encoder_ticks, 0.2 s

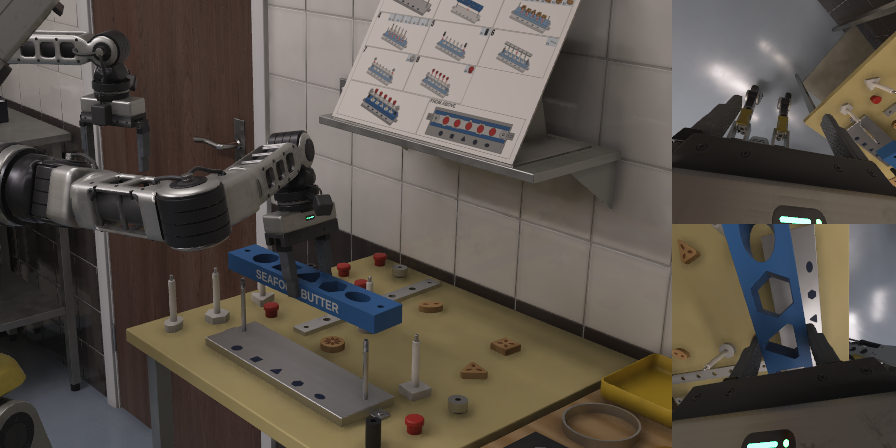R joints 73 113 -69 118 -92 97 117, 234 -532 150, -7 -19 -98, -93 37 -1, 58. L joints 118 5 -96 82 -62 91 -104, 401 -49 248, 0 0 -100, 0 -100 0, 110. Torso joints 434. Base. Camera -1106 -1205 757, 86 40 -32, 43 -90 0
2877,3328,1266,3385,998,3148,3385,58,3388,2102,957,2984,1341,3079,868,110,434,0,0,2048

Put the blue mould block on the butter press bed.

2872,3350,1247,3423,999,3127,3434,47,3388,2103,956,2984,1341,3078,868,110,434,0,0,2048
